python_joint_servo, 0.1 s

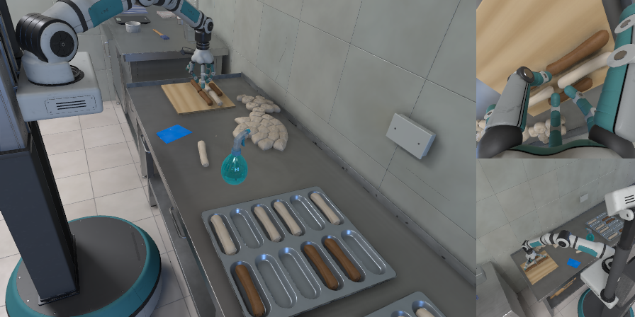R joints -34 68 53 0 59 34, 649 397 836, 0 -1 -100, 100 0 0, 33, tips 0 -24 147, 113 -37 129, 14 20 147, -15 19 147, -112 -36 129. Torso joints 700. Base. Camera 124 -1034 1467, 38 72 -58, 91 -42 8
arm.servo_j([-0.593, 1.186, 0.923, -0.005, 1.035, 0.599])
arm.gripper.move(0.033)
arm.move_thumb(0.000, -0.024, 0.147)
arm.move_index(0.113, -0.037, 0.129)
arm.move_middle(0.014, 0.020, 0.147)
arm.move_ring(-0.015, 0.019, 0.147)
arm.move_little(-0.112, -0.036, 0.129)
torso.move(0.700)
base.move(0.000, 0.000, 0.000)

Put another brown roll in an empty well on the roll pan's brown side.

arm.servo_j([-0.645, 1.283, 0.756, 0.000, 1.101, 0.647])
arm.move_thumb(0.000, -0.023, 0.147)
arm.move_index(0.112, -0.037, 0.130)
arm.move_middle(0.015, 0.020, 0.147)
arm.move_ring(-0.015, 0.020, 0.147)
arm.move_little(-0.112, -0.036, 0.130)
